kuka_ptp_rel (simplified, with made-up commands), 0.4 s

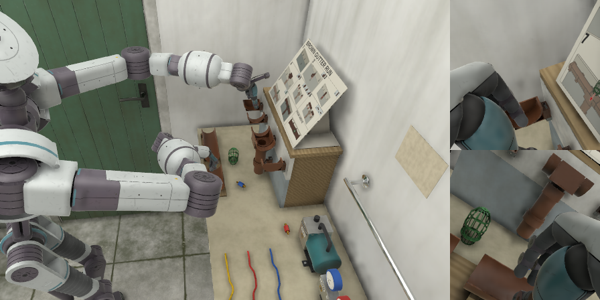R joints 86 17 -107 104 18 -98 116, 659 65 104, 28 -10 -96, 90 -32 30, 17, tips 21 39 153, 34 77 154, 9 77 154. L joints 99 22 -85 67 43 -91 120, 951 156 328, 30 -11 -95, -34 -94 0, 19, tips 22 -31 153, 22 -85 155, 8 -54 93. Torso joints 537. Base. Camera 239 -914 1161, 35 66 -66, 89 -45 2

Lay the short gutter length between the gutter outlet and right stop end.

R: PTP_REL {A1 -2.65, A2 -0.79, A3 -1.47, A4 -3.19, A5 -2.42, A6 2.11, A7 1.13}
L: PTP_REL {A1 -0.07, A2 -0.07, A3 -0.02, A4 -0.20, A5 0.00, A6 0.11, A7 -0.07}
